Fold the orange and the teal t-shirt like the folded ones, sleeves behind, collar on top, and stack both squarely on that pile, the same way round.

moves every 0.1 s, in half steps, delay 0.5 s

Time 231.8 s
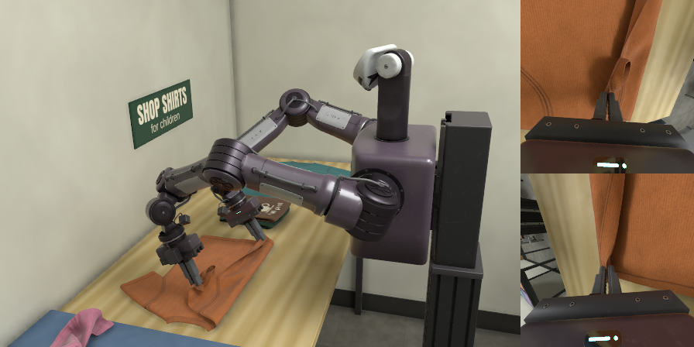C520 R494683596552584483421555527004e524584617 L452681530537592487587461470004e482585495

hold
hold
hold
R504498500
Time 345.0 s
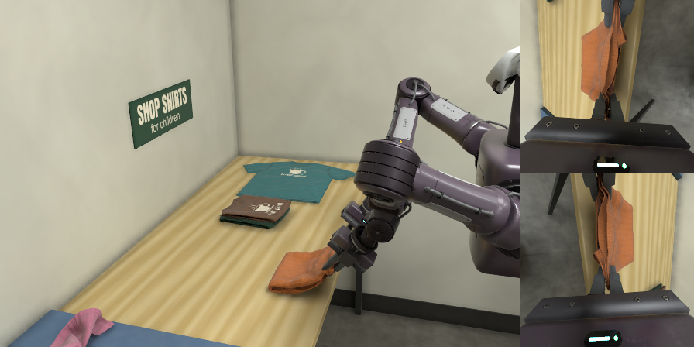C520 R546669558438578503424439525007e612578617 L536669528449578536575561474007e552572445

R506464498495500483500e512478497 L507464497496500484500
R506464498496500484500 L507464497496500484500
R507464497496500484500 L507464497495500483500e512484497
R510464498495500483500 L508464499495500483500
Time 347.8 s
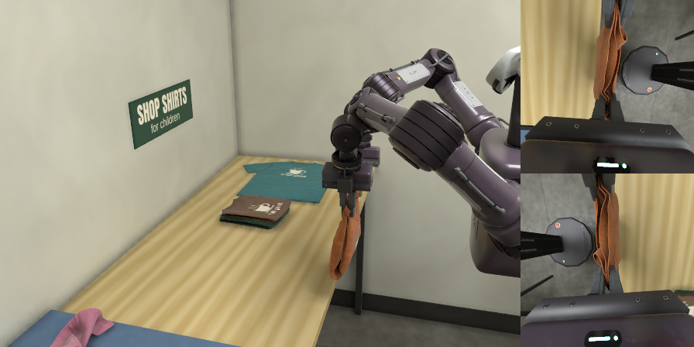C520 R558631554495598483405501531007e623558610 L548630524506599516595499468007e564557439

hold
hold
hold
hold
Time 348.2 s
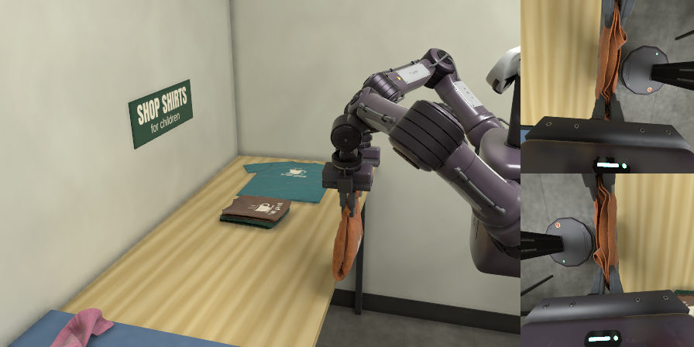C520 R558631554495598483405501531007e623558610 L548630524506599516595499468007e564557439

hold
hold
hold
hold
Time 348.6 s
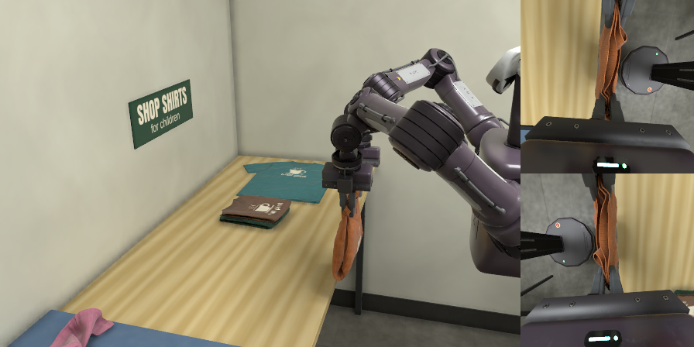C520 R558631554495598483405501531007e623558610 L548630524506599516595499468007e564557439

hold
hold
hold
hold
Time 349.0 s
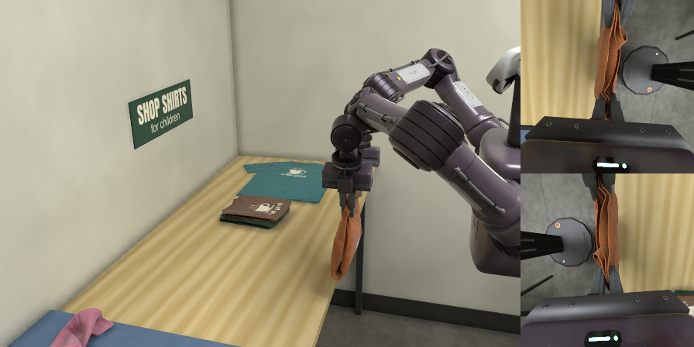C520 R558631554495598483405501531007e623558610 L548630524506599516595499468007e564557439

hold
B501499500
B505495500
B511489499
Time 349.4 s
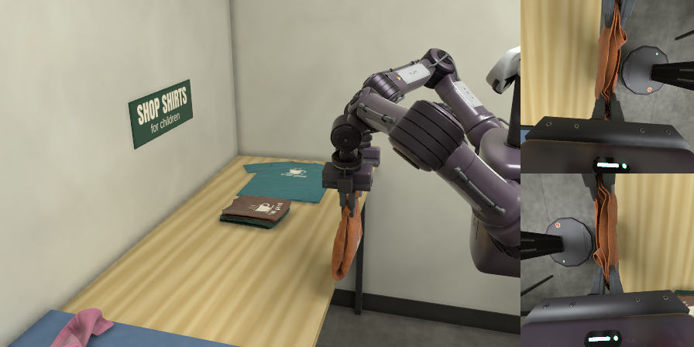C520 R558631554495598483405501531007e623558610 L548630524506599516595499468007e564557439

B517482498
L501500508499500498500 B523475498
B529469498
B534465497
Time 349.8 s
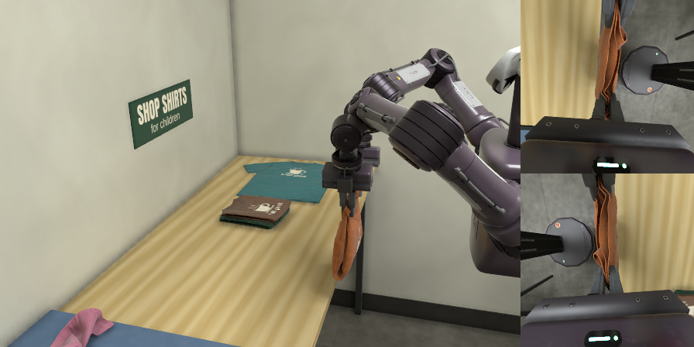C520 R558630554495599483405501531007e623558611 L548630525506598516595499468007e564557440

B537461497
B540457497
B543454497
B545452496
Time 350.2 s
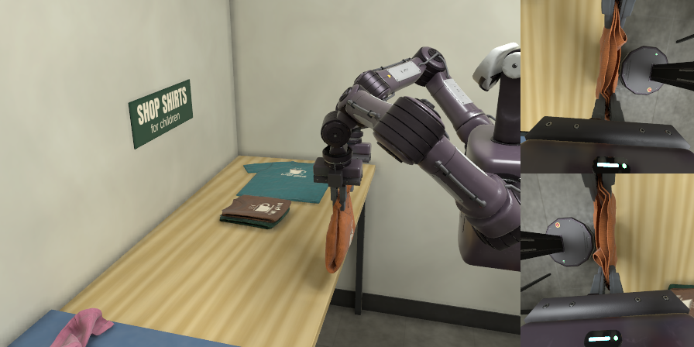C520 R552631568495599483405501532007e618558624 L542630539507598516595499468007e558557454

B546451496
B546450496
B546451496
B544453496
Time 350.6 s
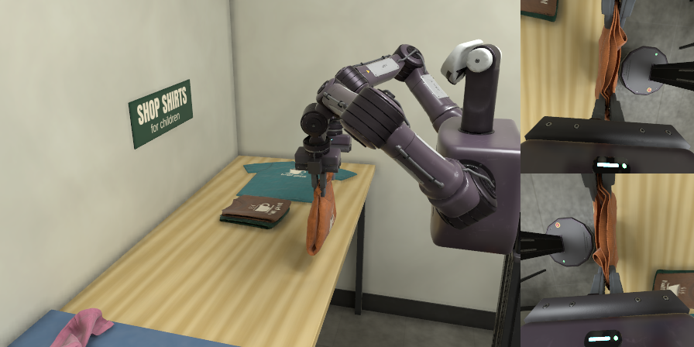C520 R542630593495599484406501533007e608558648 L532630563507598516594499467007e547557479

B541456496
B538460497
B534464497
B530469498
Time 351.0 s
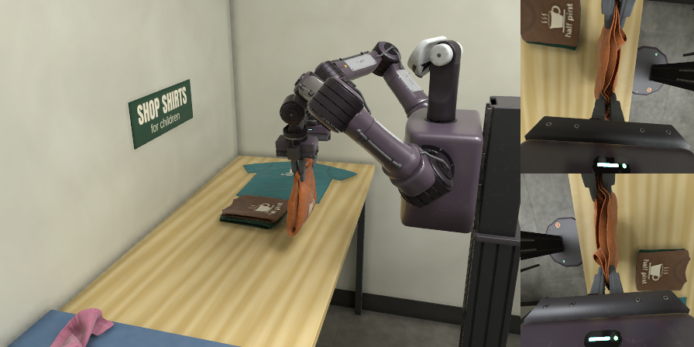C520 R531631622495598483406501534007e598558677 L521630593507598516594499466007e534557508

B525474498
B519480498
B513486499
B507493500
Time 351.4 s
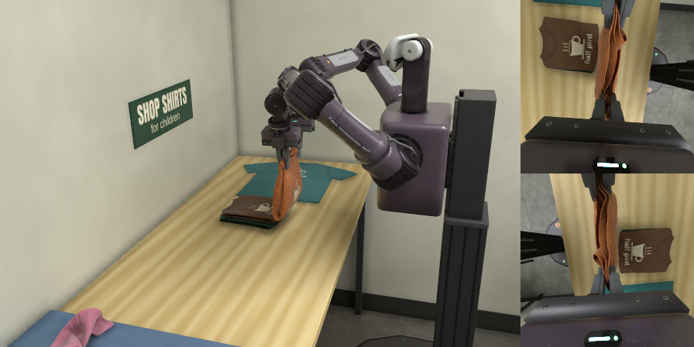C520 R522631647495598483406501535007e590558700 L511630618507599516594499465007e524557532

hold
hold
hold
hold
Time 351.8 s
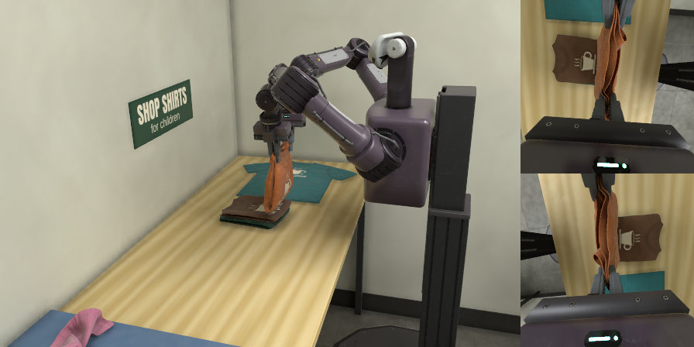C520 R518631660495598483407501536007e586558712 L507630631508599515593498464007e519557544

hold
hold
hold
L503498497
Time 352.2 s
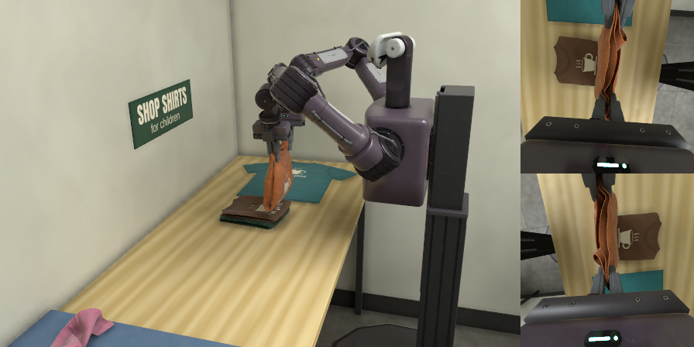C520 R518630659495599484406501535007e585558713 L507630630507598516593499464007e519557545

hold
hold
hold
hold
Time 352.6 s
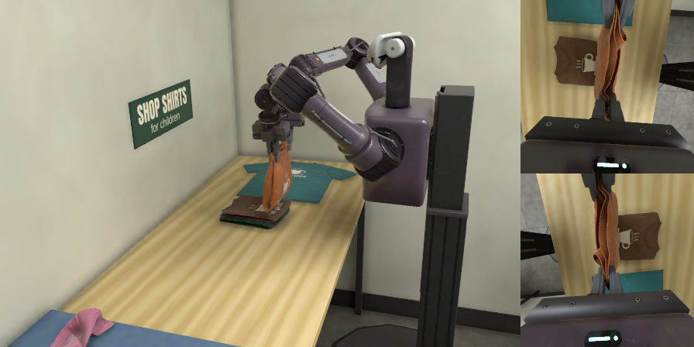C520 R518631660495598483407501535007e585558713 L506630631508598516593499464007e519557545

hold
hold
hold
hold
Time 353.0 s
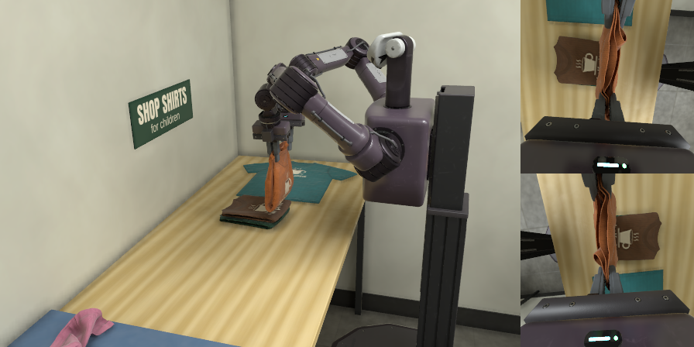C520 R518631660495598483406501535007e585558713 L506630630507598516593499464007e519557545

hold
hold
hold
hold
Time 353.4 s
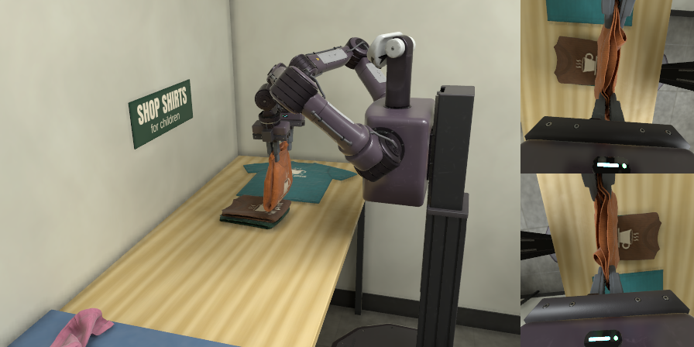C520 R518631660495598483407501535007e585558713 L506630630507598516593499464007e519557545

hold
hold
hold
R508504499 L508504499
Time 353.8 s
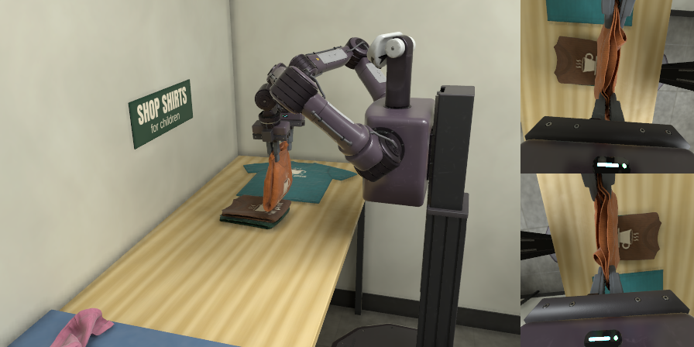C520 R518631660495598483406501535007e585558713 L506630630507598516593499464007e519557545

R513508499 L513508499
R517510499499500498500 L514512498499500498500
R517512499 L517514499
R517514499499502498500 L517516499499502498500
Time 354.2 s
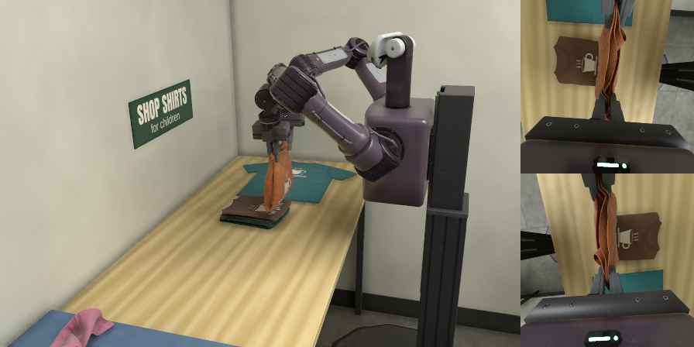C520 R518631660495598483406501535007e585558713 L506630630507598516593499464007e519557545

R517516499 L515518500
R513518499499502498500 L511518500499502498500
R509518501498500496500 L509518501
R499518503498500496500 L499518503498500496500
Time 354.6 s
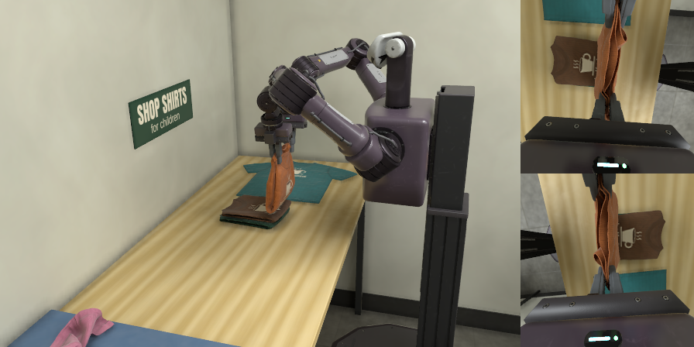C520 R520633660496598483407502536007e586559715 L509633630508598516593498464007e518558544

R489518505498500494500 L489518505498500494500
R478516509498500494500 L479518507497500493500
R472516512498500494500 L472516510497500493500
R468514512498500494500 L468514512498500494500
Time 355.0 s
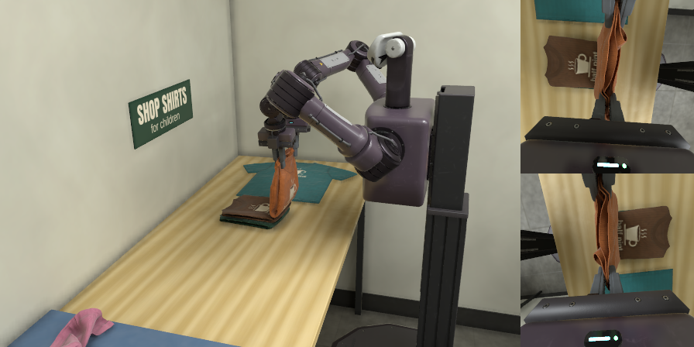C520 R523637660497598483407504536007e586561717 L511637631509598515593497463007e516560545

R468514512498500494500 L468514512498500494500
R470516511498500494500 L470514511498500494500
R473518509498502494500e469502478 L473516509498500494500e495504530
R475516508498500494500 L475518508498500494500
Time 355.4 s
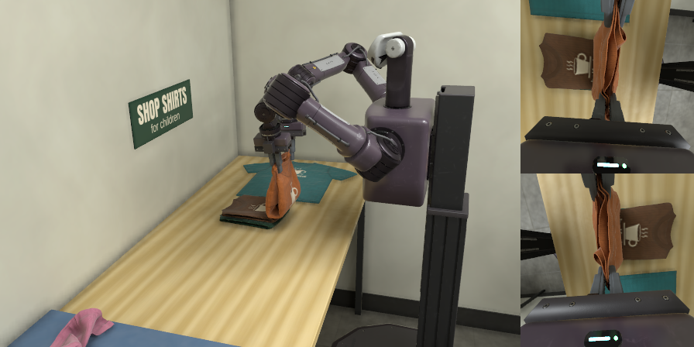C520 R518641662501598481407508536007e582563715 L507641632514598513593491463007e514561549

R476516510498500494500 L475516508498500496500
R476518510498500494500 L476518510500500496500
R475520508498500494500 L476520510499500494500
R477520508498500494500 L475520508498500494500
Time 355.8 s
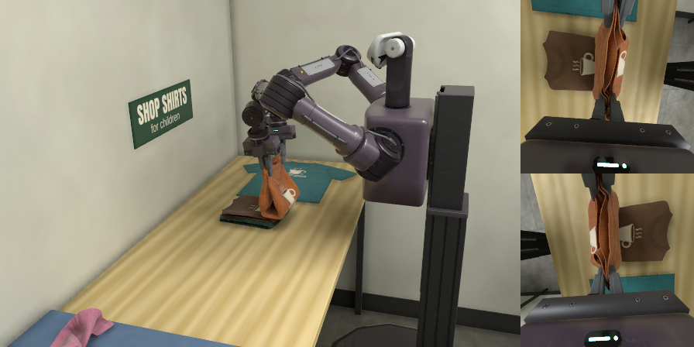C520 R511645664506598479408513536007e575564712 L499645635519598511592486463007e512563556

R478520509498500494500 L477520508498500494500
R478520509498500496500 L478518509498500494500
R479520507499500494500 L480520509498500494500
R479520507498500494500 L480522509498500494500
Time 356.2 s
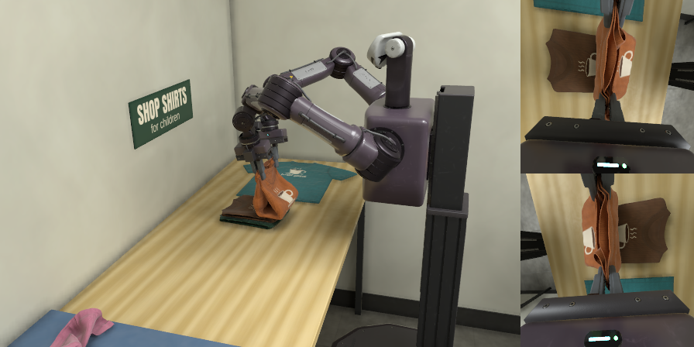C520 R505649667510597477408518536007e569566708 L493649637523597510591482463007e510565561

R479522507498500494500 L479522507498500494500
R482522508498500494500 L480522509498500494500
R482522508498500494500 L482522508498500494500
R483522507498502494500 L483522505498500494500
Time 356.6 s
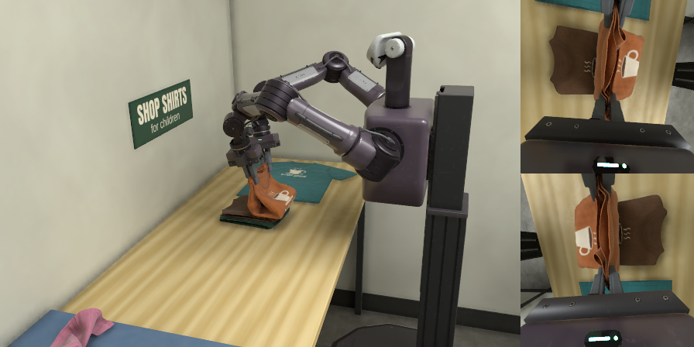C520 R499654669514596476409522536007e563569704 L488654640527596508591478464007e509568568

R485520506498502496500 L484520504498500496500
R487518505498500496500 L487518505498500496500
R488516503498500496500 L489516505498500496500
R491516504498500496500 L491514504498500496500
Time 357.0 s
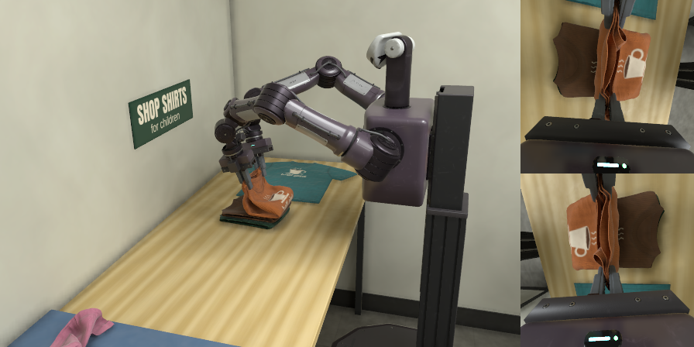C520 R494659671518595474410527535007e557573699 L483659641531595506589473464007e508572576

R493512503 L494512502
R496510502499500498500 L496510502499500498500
R498508501 L497508499
R500504500 L500504500
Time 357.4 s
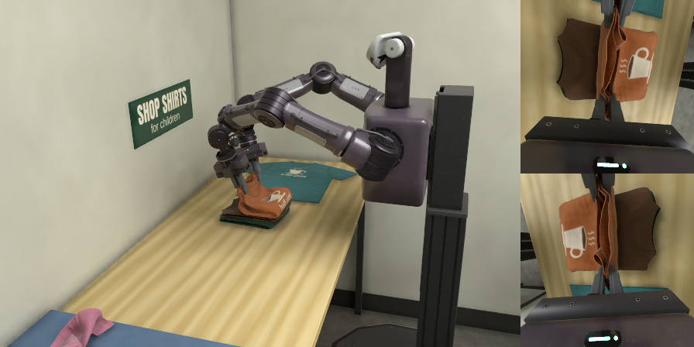C520 R491664672521594473411530535007e553577694 L479664643534594505588470464007e508576583

L502500499
hold
hold
L502498499499500498500
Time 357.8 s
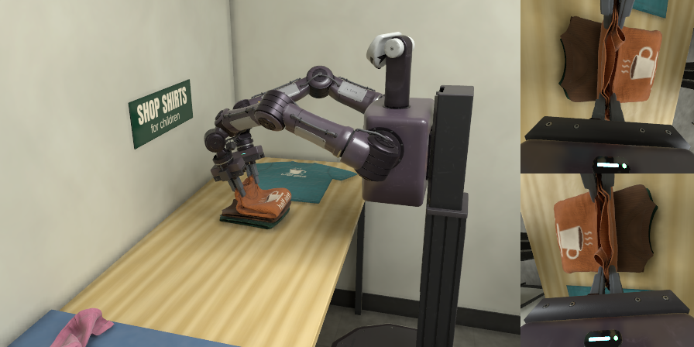C520 R489666673523593472412532535007e550579691 L477666644536593504588468465007e508579586

R504500498499500498500
L504500498
hold
hold
hold
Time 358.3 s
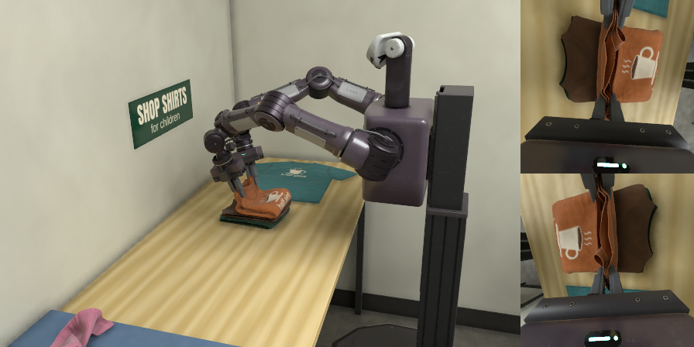C520 R488666673523593472412532535007e550579691 L477666644536593504588468465007e508579587

hold
hold
hold
hold
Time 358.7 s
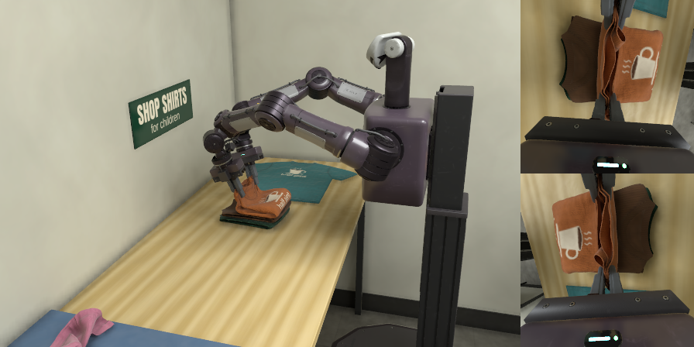C520 R488667673523593472412533535007e550580691 L477667644536593504588467465007e509579587

R503502501 L501502497
R501504502501500502500 L497506499501500502500
R496508502502500504500 L496508500502498504500
R494510502502500504500 L494510501502498504500
R493512503502500504500 L492512501502500504500
R491512504503500503500 L493512503502500504500
R491512504503500503500 L493512503502500504500
R493512503502500504500 L492514501502500504500
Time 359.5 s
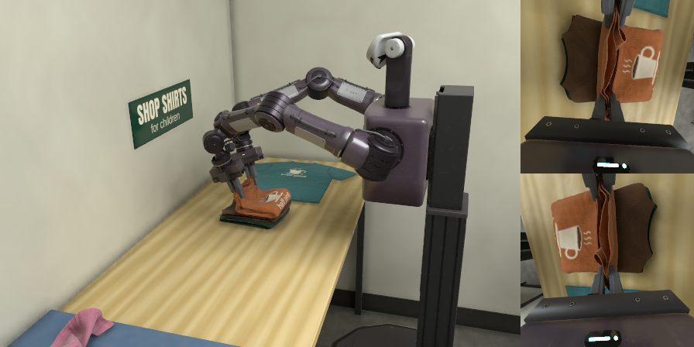C520 R488667673522593472412532535007e550580691 L476667644535593505588468465007e508580587

R493514503502502504500 L492514501502500504500
R493514503502502504500 L493514503502500504500
R493512503502500504500 L493514503502500504500
R495512504502500504500 L494512501502500504500
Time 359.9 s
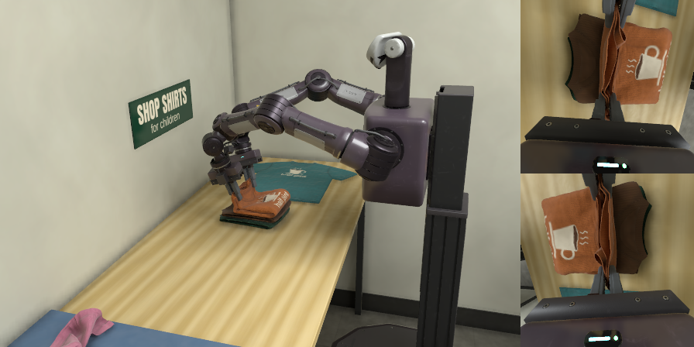C520 R485670674520594474411529535007e549582690 L474670645533594506589471465007e507582587

R496512502502500504500 L496510500
R498508501 L498508501
R498506501
L499502498
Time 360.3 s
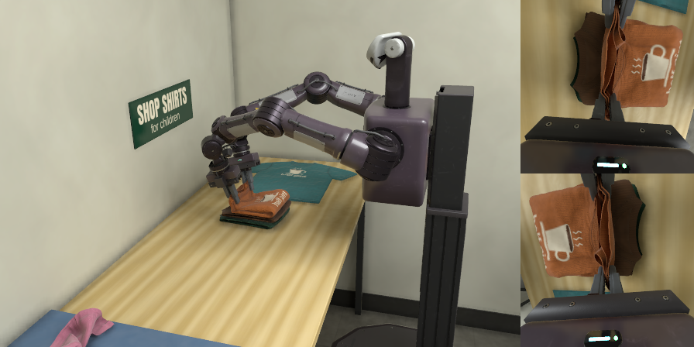C520 R483673675518595475410526536007e548584690 L471673646530595507590474465007e507584588

L499502498501500502500
hold
hold
hold
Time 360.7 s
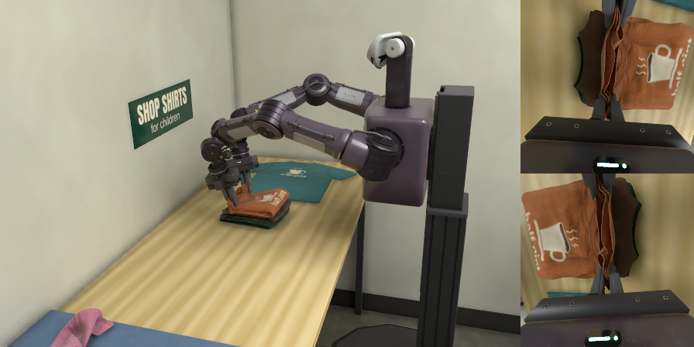C520 R482675675516595475410525536008e547586690 L470675646529595507590475464007e507585588

hold
hold
hold
hold
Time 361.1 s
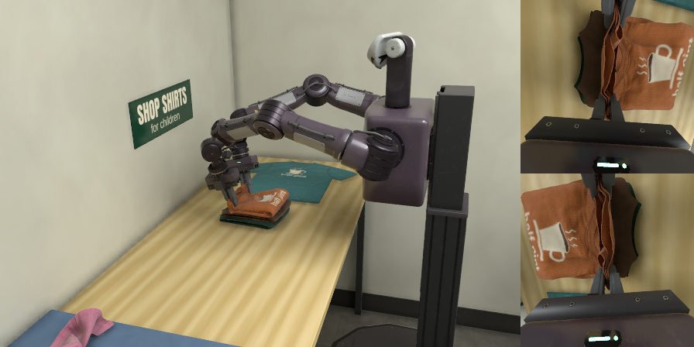C520 R482675675516595475410525536008e547586690 L470675646529595508590476464007e507585588

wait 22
R502500499500500500500 L502500499500500500500
hold
hold
hold
R502502499502500504505 L501500497501500502506
R500502500502500506507 L501500497502500504508
L499500498
R501500502503500503510 L497500499502498504510
R499500503504500505500 L500500500502498504500
